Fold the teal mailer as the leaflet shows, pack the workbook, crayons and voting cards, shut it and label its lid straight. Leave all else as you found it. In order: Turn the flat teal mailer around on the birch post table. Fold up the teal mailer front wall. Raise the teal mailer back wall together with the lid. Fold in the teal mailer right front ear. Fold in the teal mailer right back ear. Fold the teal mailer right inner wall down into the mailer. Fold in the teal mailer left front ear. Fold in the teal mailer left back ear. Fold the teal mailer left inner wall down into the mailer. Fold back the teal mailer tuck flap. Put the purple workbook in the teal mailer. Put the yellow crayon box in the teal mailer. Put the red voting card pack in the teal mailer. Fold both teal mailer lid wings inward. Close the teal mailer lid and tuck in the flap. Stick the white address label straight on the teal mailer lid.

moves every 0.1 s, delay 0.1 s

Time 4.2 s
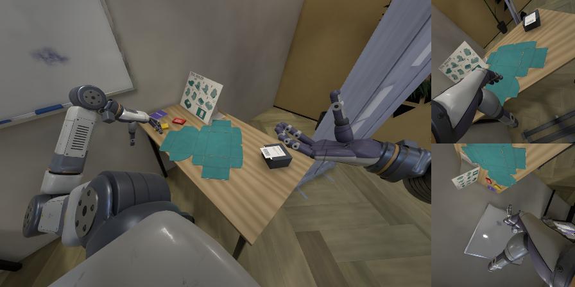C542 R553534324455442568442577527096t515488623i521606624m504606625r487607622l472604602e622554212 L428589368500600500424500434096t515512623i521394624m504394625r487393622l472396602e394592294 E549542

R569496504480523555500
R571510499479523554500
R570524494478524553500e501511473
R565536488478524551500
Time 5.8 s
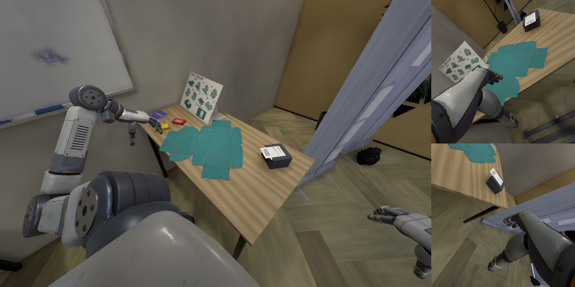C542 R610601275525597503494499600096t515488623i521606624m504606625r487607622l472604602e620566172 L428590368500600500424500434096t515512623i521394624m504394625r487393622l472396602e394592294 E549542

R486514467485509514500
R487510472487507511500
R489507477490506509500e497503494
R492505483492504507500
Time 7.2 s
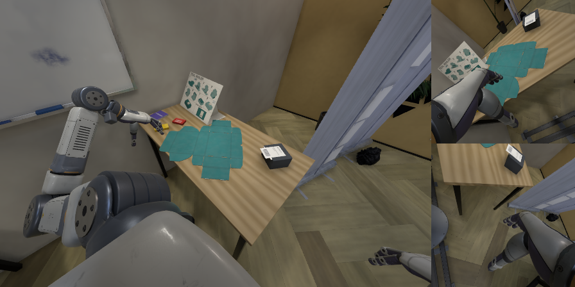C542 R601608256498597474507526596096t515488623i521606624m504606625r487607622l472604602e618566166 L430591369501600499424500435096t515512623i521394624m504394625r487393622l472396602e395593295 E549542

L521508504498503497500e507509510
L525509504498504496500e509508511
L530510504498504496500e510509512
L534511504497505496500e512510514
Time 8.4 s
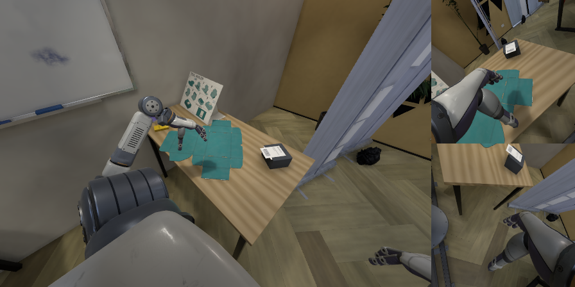C542 R601608256498597474507526596096t515488623i521606624m504606625r487607622l472604602e618565166 L477600370515598485410507457096t515512623i521394624m504394625r487393622l472396602e411603314 E549542

L556498487499510497500e524502525
L554497484499510498500e524501525
L552495482500511499500e525498526
L550494479501511500500e524495525
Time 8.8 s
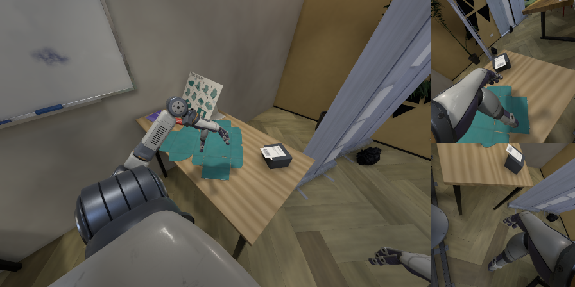C542 R601608256498597474507526596096t515488623i521606624m504606625r487607622l472604602e618565166 L501600365515597481405509471096t515512623i521394624m504394625r487393622l472396602e421604326 E549542

L547494477501510500500e524493524
L543495476501510501500e523492523
L539496475501509502500e522489523
L535497474502509502500e520487522
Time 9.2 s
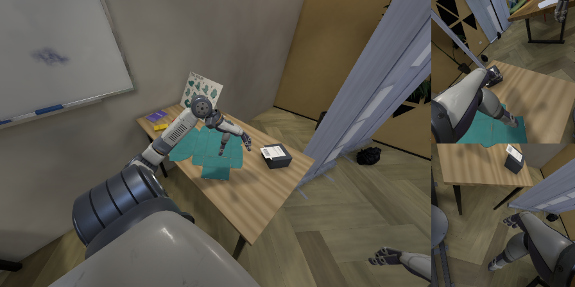C542 R601608256498597474507526596096t515488623i521606624m504606625r487607622l472604602e618566166 L523597354510598480401507488096t515512623i521394624m504394625r487393622l472396602e434599339 E549542

L530498474503508503500e518485520
L525499475503507504500e517484519
L522501477503507504500e515482518
L518503479503506504500e513481516
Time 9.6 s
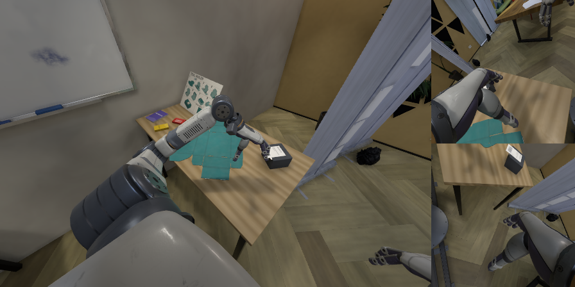C542 R601608256498597474507526596096t515488623i521606624m504606625r487607622l472604602e618566166 L535597343502599484400502500096t515512623i521394624m504394625r487393622l472396602e442592348 E549542

L514504481503505505500e511480515
L510506483504504505500e510480513
L506507485504503505500e508482511
L504507487503503505500e506480511
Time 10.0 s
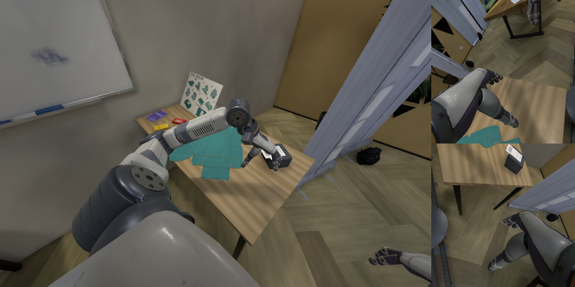C542 R601608256498597474507526596096t515488623i521606624m504606625r487607622l472604602e618566166 L540599336494599489400495507096t515512623i521394624m504394625r487393622l472396602e446585353 E549542

L502507490503502505500e505480510
L500508492504501505500e505481508
L499508494503501505500e504483507
L498508495503501505500e502482507
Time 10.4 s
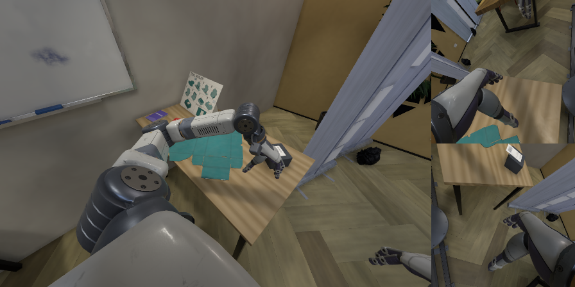C542 R601608256498597474507526596096t515488623i521606624m504606625r487607622l472604602e618565166 L541602331486599495401486509096t515512623i521394624m504394625r487393622l472396602e448577357 E549542

L497508497503500504500e501485505
L496507498503499504500e500487504
L496506498502499503500e500488503
L496505499502500503500e500489503
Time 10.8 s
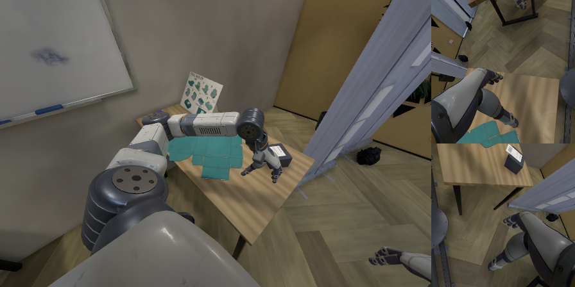C542 R601608256498597474507526596096t515488623i521606624m504606625r487607622l472604602e618565166 L539605330479598499403479509096t515512623i521394624m504394625r487393622l472396602e449570359 E549542

L496505500501500503500e500491502
L497504500501499502500e501494501
L497503500501499501500e498494501
L498502500501500501500e500496501
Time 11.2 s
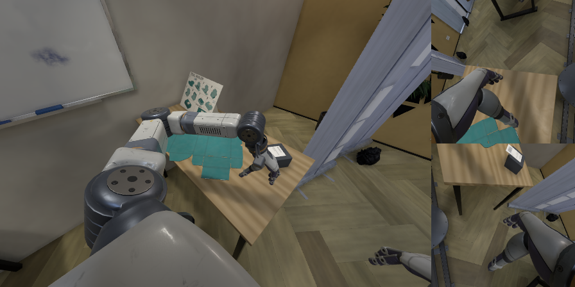C542 R601608256498597474507526596096t515488623i521606624m504606625r487607622l472604602e618566165 L537608330475597501403475507096t515512623i521394624m504394625r487393622l472396602e449566360 E549542

L499501500
hold
L500500500
hold
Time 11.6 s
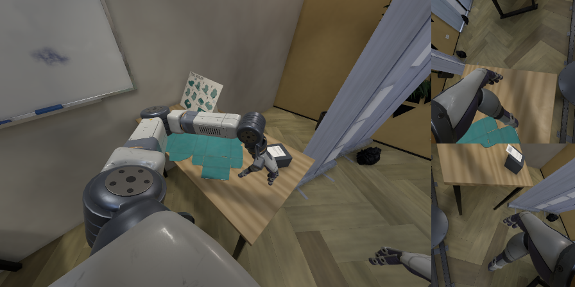C542 R601608256498597474507526596096t515488623i521606624m504606625r487607622l472604602e618565166 L537608330474597502404474507096t515512623i521394624m504394625r487393622l472396602e449565360 E549542

hold
B500501500
B500506500
B500514500
B499522500
B499530500
